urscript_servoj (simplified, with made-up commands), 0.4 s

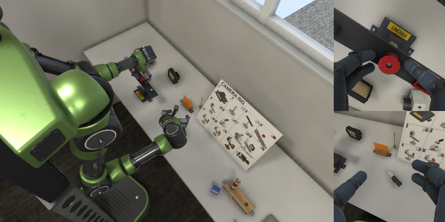R joints 23 -19 121 59 -88 43, 473 -221 1088, 75 14 -64, 18 -98 0, 69, tips 0 -44 146, 12 42 147, -12 42 147. L joints -13 30 54 -32 -98 -66, 610 145 952, 1 -7 -100, -19 98 -8, 44, tips 0 32 145, 12 -29 146, -12 -30 146. Torso joints 826. Base. Camera -44 -564 2124, 41 33 -85, 62 -78 0
right: servoj([0.4004, -0.3331, 2.1058, 1.0353, -1.5346, 0.7487])
right: rq_move(115)
right: set_thumb([0.000, -0.044, 0.146])
right: set_index([0.012, 0.042, 0.147])
right: set_middle([-0.012, 0.042, 0.147])
left: servoj([-0.2351, 0.5149, 0.9349, -0.5672, -1.7095, -1.1534])
left: rq_move(165)
left: set_thumb([0.000, 0.032, 0.145])
left: set_index([0.012, -0.029, 0.146])
left: set_middle([-0.012, -0.030, 0.146])
set_torso([0.826])
set_base([0.000, 0.000, 0.0000])

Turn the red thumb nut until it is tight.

right: rq_move(114)
right: set_thumb([0.000, -0.044, 0.145])
right: set_index([0.012, 0.043, 0.147])
right: set_middle([-0.012, 0.043, 0.147])
left: servoj([-0.1662, 0.6661, 0.6739, -0.1383, -1.9540, -0.2281])
left: rq_move(166)
left: set_thumb([0.000, 0.030, 0.145])
left: set_index([0.012, -0.030, 0.146])
set_base([0.000, 0.000, 0.0001])
